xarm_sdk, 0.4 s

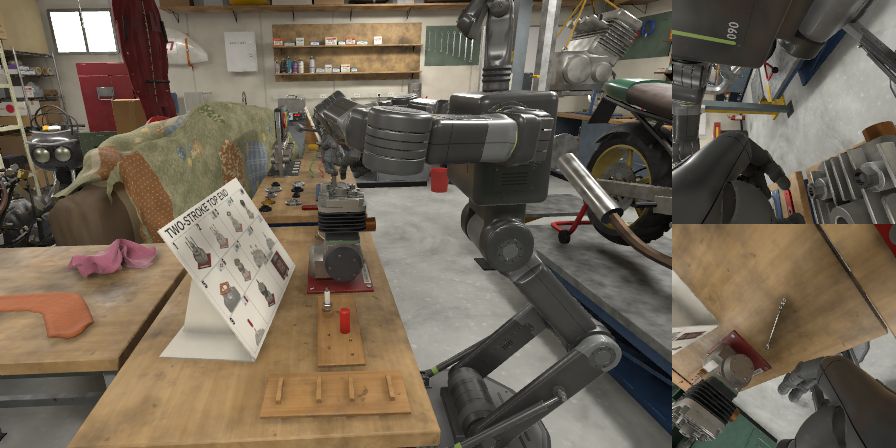R 411 -304 264, -26 97 0, 2 1 -100, 66, tips 15 6 124, 24 87 125, 6 88 126, -10 40 66, -21 39 59. L 355 -12 273, 31 -52 -80, 88 47 4, 14, tips 15 -26 125, 15 -67 126, 6 -43 74, -10 -40 65, -22 -39 59. Base. Camera 364 1035 499, 3 -94 -33, -100 -3 -2
right.set_servo_cartesian([411.3, -303.9, 264.2, -89.9, -1.2, 15.1])
right.set_gripper_position(586)
right.move_thumb(15.2, 6.1, 124.5)
right.move_index(23.5, 86.9, 125.3)
right.move_middle(6.2, 87.6, 125.5)
right.move_ring(-9.6, 40.4, 65.7)
right.move_little(-21.1, 38.8, 59.1)
left.set_servo_cartesian([354.9, -12.2, 272.7, 176.9, 37.2, 116.0])
left.set_gripper_position(122)
left.move_thumb(15.1, -26.2, 124.6)
left.move_index(15.2, -66.8, 125.9)
left.move_middle(6.3, -43.1, 73.9)
left.move_ring(-9.7, -39.8, 65.4)
left.move_little(-21.6, -39.0, 59.3)
base.move(0.0, 0.0, 0.0)

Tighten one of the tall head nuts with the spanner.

right.set_servo_cartesian([410.8, -303.8, 264.3, -89.9, -1.2, 15.1])
right.set_gripper_position(587)
right.move_thumb(14.5, 5.6, 124.7)
right.move_middle(6.2, 87.9, 125.5)
right.move_ring(-9.7, 40.1, 64.9)
right.move_little(-20.8, 38.8, 59.1)
left.set_servo_cartesian([347.9, 4.4, 269.7, 174.1, 47.6, 115.0])
left.set_gripper_position(97)
left.move_thumb(15.0, -27.8, 124.6)
left.move_index(15.2, -64.8, 125.9)
left.move_middle(6.2, -43.2, 73.9)
left.move_ring(-9.8, -39.8, 64.7)
left.move_little(-21.3, -39.1, 58.5)
base.move(0.0, 0.1, 0.0)
